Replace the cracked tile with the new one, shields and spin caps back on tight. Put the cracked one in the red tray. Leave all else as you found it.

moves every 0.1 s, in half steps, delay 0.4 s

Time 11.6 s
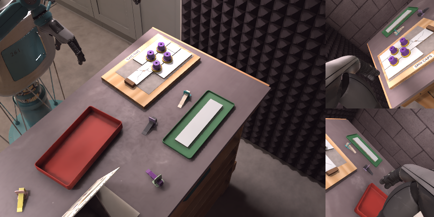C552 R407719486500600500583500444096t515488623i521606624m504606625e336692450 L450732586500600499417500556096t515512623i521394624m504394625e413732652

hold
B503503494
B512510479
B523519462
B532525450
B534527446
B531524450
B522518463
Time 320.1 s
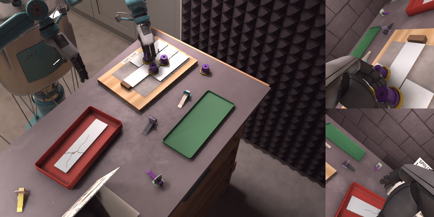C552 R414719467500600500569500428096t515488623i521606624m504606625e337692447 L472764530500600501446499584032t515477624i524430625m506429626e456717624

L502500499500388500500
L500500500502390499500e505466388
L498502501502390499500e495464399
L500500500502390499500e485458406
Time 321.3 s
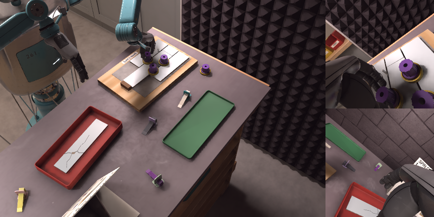C552 R414719467500600500569500428096t515488623i521606624m504606625e337692447 L472764530500600500457500410032t515477624i524430625m506429626e459697576

Lt500495500i500505500m500506500
Li500501499m500502499
Lt501490497i499504499m500504498
Lt501484495i499507498m500507497
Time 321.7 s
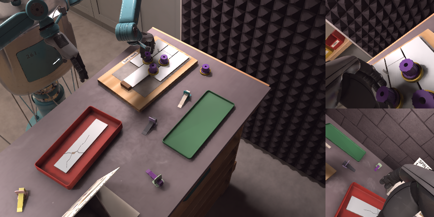C552 R414719467500600500569500428096t515488623i521606624m504606625e337692447 L472764530500600500457500410026t515474625i524433626m506434626e459698576

L502500499500512500500t502481494i499509497m500509496
L502500499500540500500
L502498501500568500500t501482494i499510497m500510496e500488535
L502498501500592500500t502481494
L502500499500604500500
L502500499500608500500i498508498
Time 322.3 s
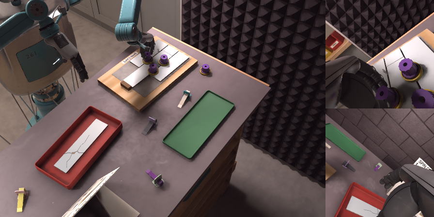C552 R414719467500600500569500428096t515488623i521606624m504606625e337692447 L472764530500600500454500411021t515471624i524435625m506435625e459698576

L502500499500608500500m500508497
L502500499500608500500t501482494i499507498
L502500499498608501500t501482495i499507498
L500500500498608501500t501483495m499507497e485572606
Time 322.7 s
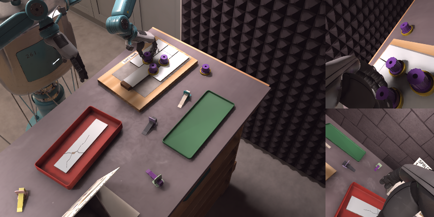C552 R414719467500600500569500428096t515488623i521606624m504606625e337691447 L472765530500600500411500455020t515472624i524436625m506436625e460697588

L502500499500606500500
L502500499500600500500t501484496m500507498
L500500500498596501500m500506498
L502500499499592502500
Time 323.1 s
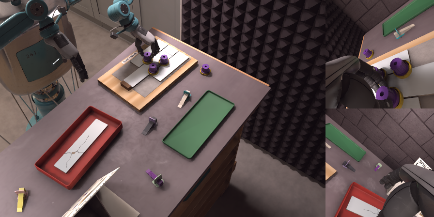C552 R414719467500600500569500428096t515488623i521606624m504606625e337691447 L472765530499600500405499532021t515472624i524436625m507436625e459705610

L502500499501590502500t500486496i499506499
L500500500500592500500t500487496m500506498
L500500500500594500500i499506498m500505498
L500502500500598500500t500489497i499505498
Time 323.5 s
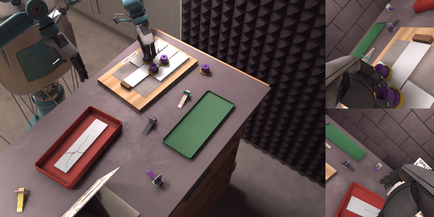C552 R414719467500600500569500428096t515488623i521606624m504606625e337691447 L472765530500600501453500588021t516472624i524436625m506436625e456716624

L500502500500604500500
L500500500500608500500t499488497i499506499
L500500500500608500500t499486496i499507498m500507497
L500500500500610500500i499508498e520488396
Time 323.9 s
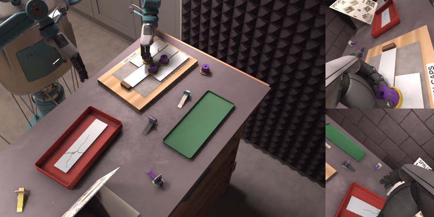C552 R414719467500600500569500428096t515488623i521606624m504606625e337691447 L472765530500600501518499598021t516471624i524435625m506436625e458717621

L499500498502610499500m500507498
L499500498502608499500i499507498m500506498e505490396
L500500500502608499500t500487496e498488407
L500500500501610498500
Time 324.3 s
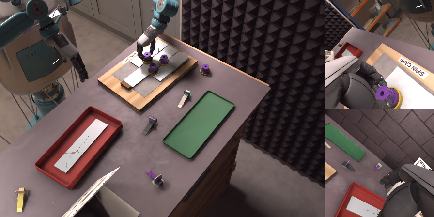C552 R414719467500600500569500428096t515488623i521606624m504606625e337691447 L472765530500600499582500558021t516471624i524435625m506436625e463716605

L500500500503610497500e489484432
L500500500503588497500t499487497e487472450
L500498500503546497500
L500498500502516499500t499486496
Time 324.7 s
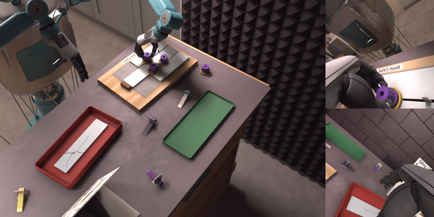C552 R414719467500600500569500428096t515488623i521606624m504606625e337692447 L472765530499600499598501482021t516471624i524435625m506436625e464714584

hold
L500500500501500498500t499488497
L500500500501498498500t499493498i499503499m500503499
L500500500499494498500t500499500i500501500m500501500
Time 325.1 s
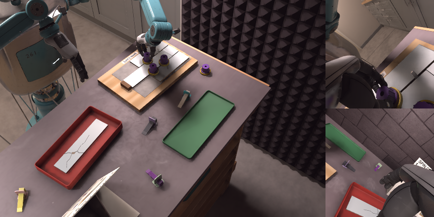C552 R414719467500600500569500428096t515488623i521606624m504606625e337691447 L472765530500600500571500429021t516472624i524435625m506436625e462710574

L500500500500486500500t500501500i500499500m500499500
L500500500500474500500t500502500i500499500m500499500
L500500500500452500500t500502500i500498500m500498500
L501500502500422500500t500502500i500497500m500497500e506502542
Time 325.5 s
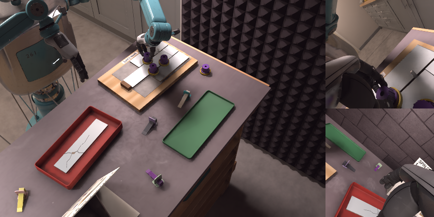C552 R414719467500600500569500428096t515488623i521606624m504606625e337691447 L472765530500600500570500429021t515472624i524435625m506436625e462710574

L502500501500400500500t501503500i500496500m500497500
L501500502500392500500i500498500e505502582
L500500500500390500500t500501500m500498500
L500500500500390500500e494500602
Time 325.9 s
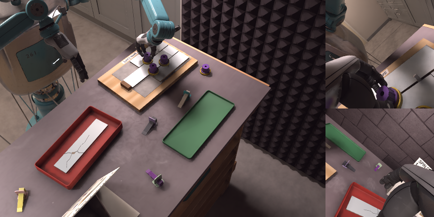C552 R414719467500600500569500428096t515488623i521606624m504606625e337691447 L472765530500600500583500445026t515474624i524433625m506434626e463711576

L501500502500390500500
L499500502500390500500
L500500500498392499500i500499500e472510598
L500500500498396499500
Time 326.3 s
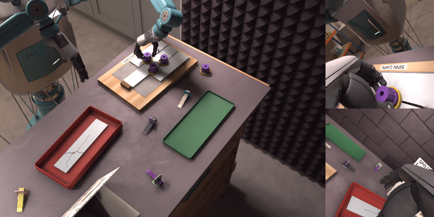C552 R414720467500600500569500428096t515488623i521606624m504606625e337692447 L472765530500600501598499519031t516477624i524430625m506431626e464712592

L498500501498400499500
L498500501498406499500
L499498498498410501500
L500500500498410501500e494512516
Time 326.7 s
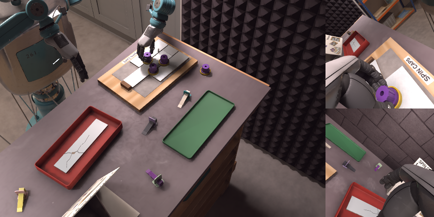C552 R414719467500600500569500428096t515488623i521606624m504606625e337692447 L472765530500600501546499589032t515477624i524430625m506430626e459713617

L500500500500408500500
L500500500500404500500e513500480
L501498498499398498500
L501500498499392498500
